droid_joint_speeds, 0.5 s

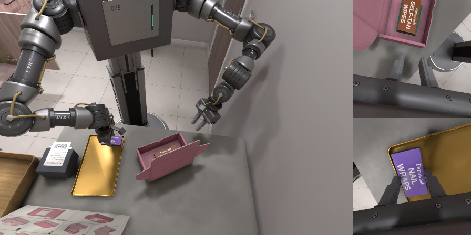R joints 66 38 -113 121 -65 -32 109, 315 -244 25, -4 2 -100, 86 -52 -5, 50. L joints 80 34 -94 101 -60 1 63, 503 122 173, -2 -42 -91, -100 5 0, 30. Torso joints 865. Base. Camera 832 -240 874, -47 35 -81, 49 87 9

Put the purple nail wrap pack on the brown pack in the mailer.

[0.03, 0.00, 0.01, 0.05, -0.04, 0.02, 0.06, 0.58, 0.00, 0.00, 0.00, 0.00, 0.00, 0.00, 0.00, 0.73, 0.000, 0.000, 0.000, 0.000]
